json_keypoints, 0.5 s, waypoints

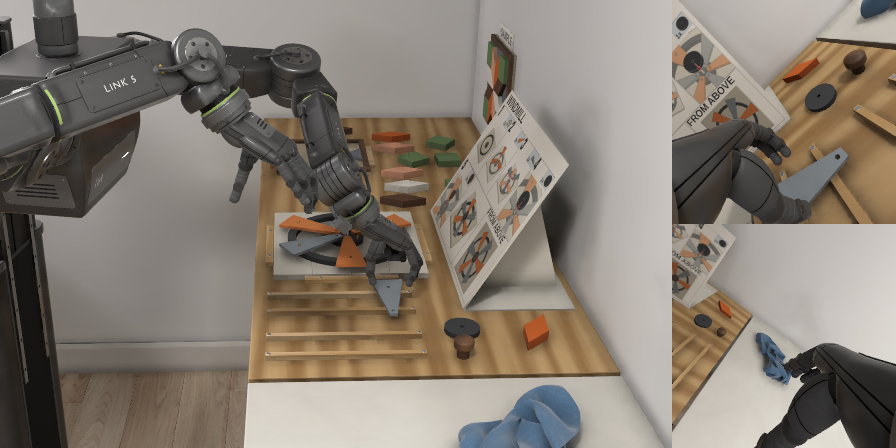R 451 -279 321, 0 0 -100, 100 0 0, 81, tips 13 -10 103, 18 89 104, 3 90 105, -11 90 102, -24 88 86. L 581 49 49, -1 1 -100, -98 -20 0, 48, tips 13 -9 105, 20 -69 105, 5 -69 105, -8 -34 55, -18 -33 50. Base. Camera 693 -1381 787, -13 90 -41, 99 15 1
{"right": {"points": [451.0, -279.5, 440.6, 400.7, -279.3, 320.6, 501.3, -279.2, 320.7], "thumb": [12.6, -10.4, 103.3], "index": [17.7, 89.0, 104.3], "middle": [3.3, 89.6, 105.3], "ring": [-10.5, 89.9, 102.2], "little": [-23.7, 87.8, 85.8]}, "left": {"points": [582.0, 48.4, 168.9, 548.2, 42.5, 49.0, 614.5, 56.0, 48.8], "thumb": [12.6, -8.7, 104.8], "index": [20.3, -69.1, 105.1], "middle": [5.2, -68.9, 104.7], "ring": [-8.2, -33.9, 55.3], "little": [-17.9, -32.9, 49.7]}, "base": [0.0, 0.0, 0.000]}

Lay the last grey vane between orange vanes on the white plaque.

{"right": {"points": [450.9, -279.3, 440.6, 400.7, -279.2, 320.6, 501.3, -279.1, 320.6], "thumb": [12.5, -10.3, 103.3]}, "left": {"points": [581.8, 50.1, 167.5, 548.6, 43.9, 47.5, 615.0, 57.4, 47.5], "thumb": [12.6, -9.0, 104.8], "index": [20.3, -68.9, 105.1], "middle": [5.2, -68.9, 104.6], "ring": [-8.2, -34.0, 55.9], "little": [-18.2, -33.2, 49.6]}, "base": [0.1, 0.0, 0.000]}
